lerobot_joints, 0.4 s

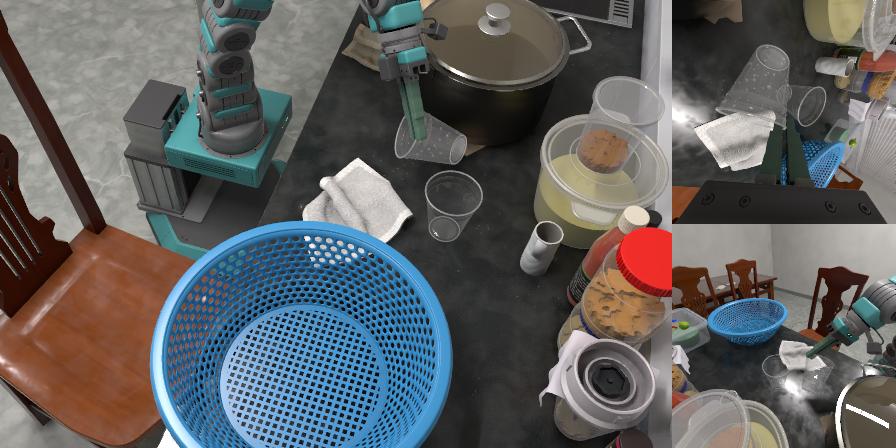R joints 51 4 -12 10 16 28 100, 554 -304 940, 40 -50 -77, 59 -50 63, 4. Torso joints 199. Camera 633 -1111 1778, -15 56 -81, 96 29 2
{"j1.pos": 51.3, "j2.pos": 3.7, "j3.pos": -12.4, "j4.pos": 10.5, "j5.pos": 15.7, "j6.pos": 28.2, "j7.pos": 99.5, "grip.pos": 5, "t1.pos": 199.0}

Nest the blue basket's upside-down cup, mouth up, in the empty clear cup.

{"j1.pos": 50.8, "j2.pos": 4.2, "j3.pos": -12.4, "j4.pos": 9.0, "j5.pos": 12.9, "j6.pos": 28.4, "j7.pos": 85.3, "grip.pos": 7, "t1.pos": 199.0}
